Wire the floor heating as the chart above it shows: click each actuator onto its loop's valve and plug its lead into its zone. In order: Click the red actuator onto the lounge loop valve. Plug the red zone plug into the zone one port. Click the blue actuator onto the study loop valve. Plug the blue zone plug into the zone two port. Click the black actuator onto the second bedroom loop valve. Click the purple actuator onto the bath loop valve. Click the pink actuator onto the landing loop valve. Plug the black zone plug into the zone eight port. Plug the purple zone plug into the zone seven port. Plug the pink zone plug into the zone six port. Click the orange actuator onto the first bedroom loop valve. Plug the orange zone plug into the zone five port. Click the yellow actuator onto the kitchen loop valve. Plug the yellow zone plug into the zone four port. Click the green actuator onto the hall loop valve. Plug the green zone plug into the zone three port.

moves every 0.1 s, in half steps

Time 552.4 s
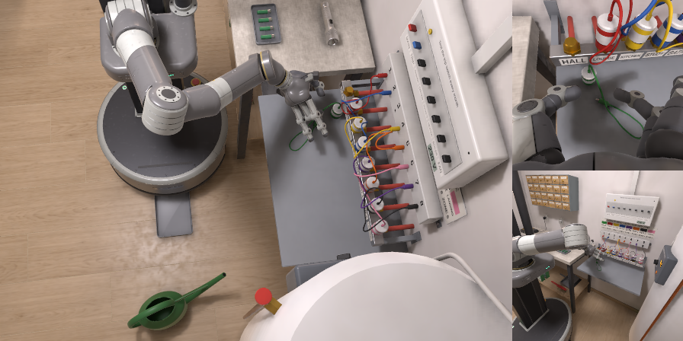C571 R583875431576564489491494401053t500461662i530625657m500537664r470625657e465782379

R541536503
R534528504502500499500
R518516501502500499500
hold
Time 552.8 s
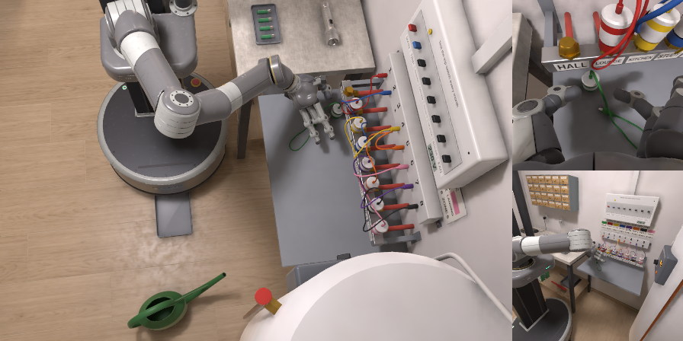C571 R589880432576564490490495401053t500461662i530625657m500537664r470625657e472789380

hold
R498498501
hold
hold
R510508503
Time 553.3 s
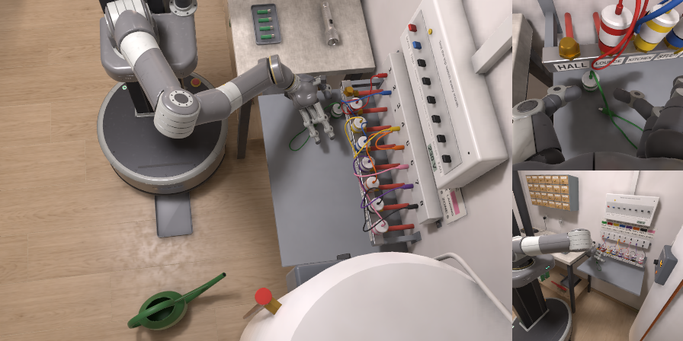C571 R589880432576564490490495401053t500461662i530625657m500537664r470625657e472789380

R521520507
R526526507
R527526505
R524522504
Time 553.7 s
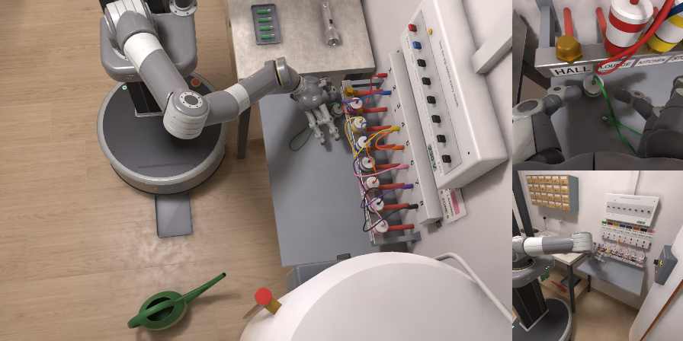C571 R595886433576564490490496401053t500461662i530625657m500537664r470625657e477794382

R522520505e518526504
R519516505
R517516502
R516516500
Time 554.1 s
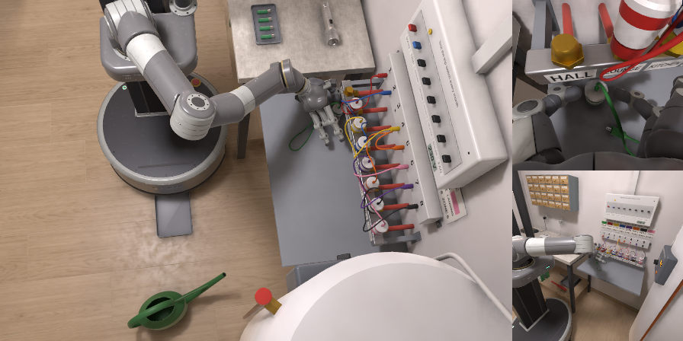C571 R599889434576564490490495401053t500461662i530625657m500537664r470625657e481798383

R514514502
R508508501
hold
hold
hold
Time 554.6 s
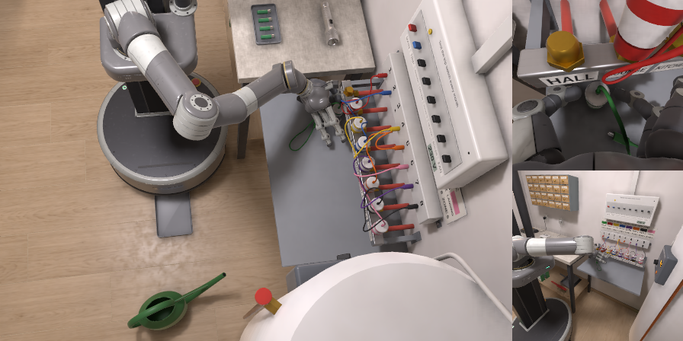C571 R601891434576564490490495401053t500461662i530625657m500537664r470625657e483800384

hold
Rt500509496m500492496
Rt500513496m500488496
Rm500489497
Rt500506498
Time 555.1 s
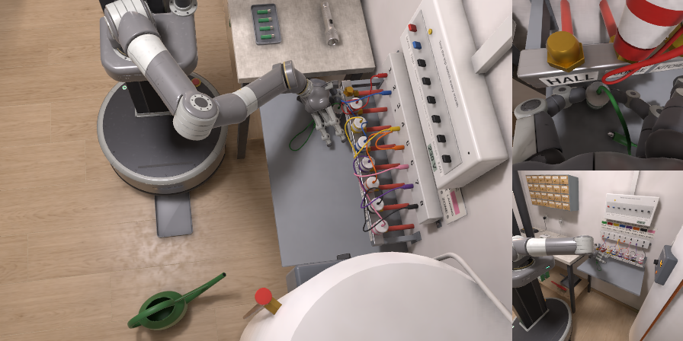C571 R601891434576564490490495401036t500470659i530625657m500529661r470625657e483800384

Rt500496501i500499501m500493497r500499501
Rt500504498i500494505m500480490r500494505
Rt500513495i500493506m500471483r500493506
Rt500518492i500492506m500472484r500492506
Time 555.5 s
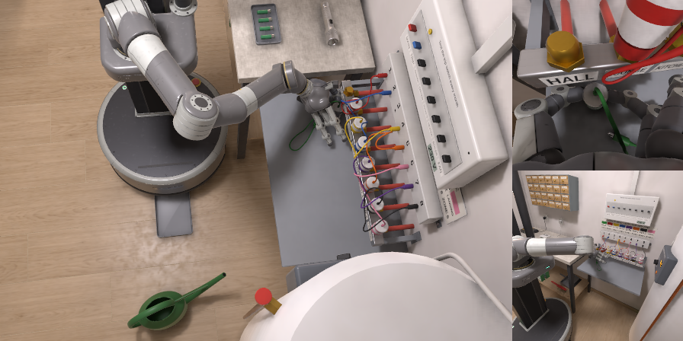C571 R601891434576564490490495401033t500467659i530619661m500523657r470619662e483800384

Rt500521490i500492506m500470485r500492506
Rt500522488i500492506r500492506
Ri500492505r500492505
Rt500522488i500492505r500492505
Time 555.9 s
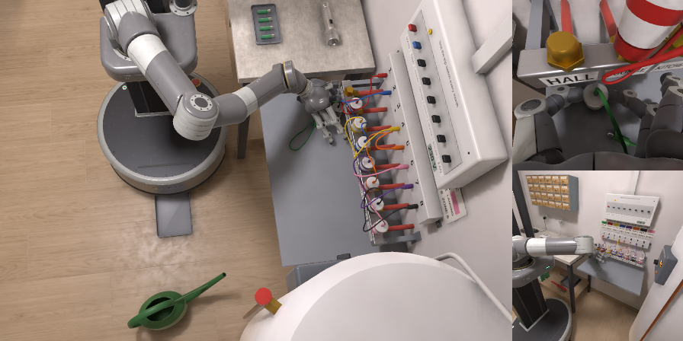C571 R601891434576564490490495401033t500468659i530609668m500524658r470609669e483800384

Ri500492505r500492505
Ri500492505r500492505
R492496499i500492504r500492505
R478494497i500493504r500494503
